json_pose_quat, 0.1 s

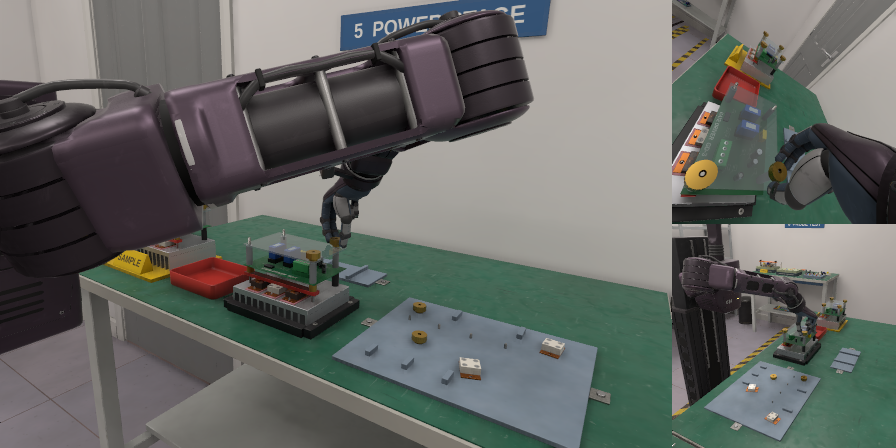R 522 -79 125, 0 -1 -100, 48 88 -1, 22, tips 12 22 104, 20 57 105, 5 57 105, -8 35 47, -18 35 43. Base. Camera -59 -476 324, 80 55 -24, 57 -82 2
{"arm": {"position": [0.522, -0.079, 0.125], "rotation": [0.003, 0.246, 0.969, -0.007], "gripper": 0.022, "thumb": [0.012, 0.022, 0.104], "index": [0.020, 0.057, 0.105], "middle": [0.005, 0.057, 0.105], "ring": [-0.008, 0.035, 0.047], "little": [-0.018, 0.035, 0.043]}, "base": [0.000, 0.000, 0.000]}

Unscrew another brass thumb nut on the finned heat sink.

{"arm": {"position": [0.521, -0.078, 0.125], "rotation": [-0.001, 0.413, 0.911, -0.002], "gripper": 0.023, "thumb": [0.012, 0.021, 0.104], "middle": [0.005, 0.058, 0.105], "ring": [-0.008, 0.035, 0.050], "little": [-0.018, 0.033, 0.045]}}
